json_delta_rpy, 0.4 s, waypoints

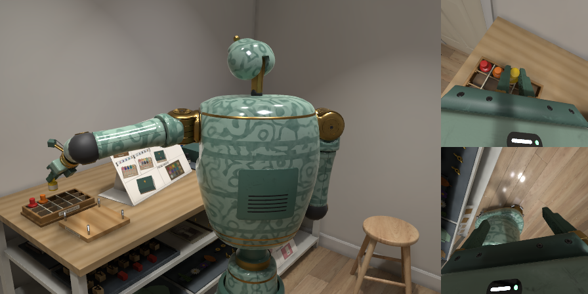R 351 -216 691, 0 0 -100, 0 -100 0, 110. L 265 726 964, 37 62 -69, 86 -52 0, 17. Base. Camera -1188 278 1573, 94 -12 -32, -12 -99 2

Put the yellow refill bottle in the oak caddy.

{"left": {"position": {"x": 2.0, "y": 4.1, "z": -13.8}, "rotation": {"roll": 0.3, "pitch": -0.5, "yaw": 0.0}, "grip": 0.00}}
